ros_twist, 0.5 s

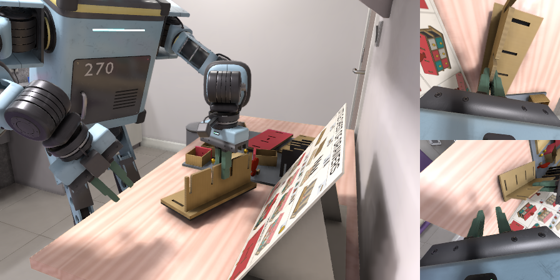R 529 -251 126, 5 57 -82, 8 81 58, 26. L 567 5 91, 1 3 -100, -100 2 0, 5. Base. Camera 1037 -539 426, -65 68 -33, 72 70 3

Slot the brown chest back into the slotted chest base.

right_twist: {linear: {x: 0.000, y: 0.000, z: 0.000}, angular: {x: 0.00, y: 0.00, z: 0.00}}
right_gripper: {position: 0.026}
left_twist: {linear: {x: -0.001, y: 0.009, z: -0.036}, angular: {x: 0.00, y: -0.01, z: -0.20}}
left_gripper: {position: 0.000}
cmd_vel: {linear: {x: 0.000, y: 0.000}, angular: {z: 0.000}}
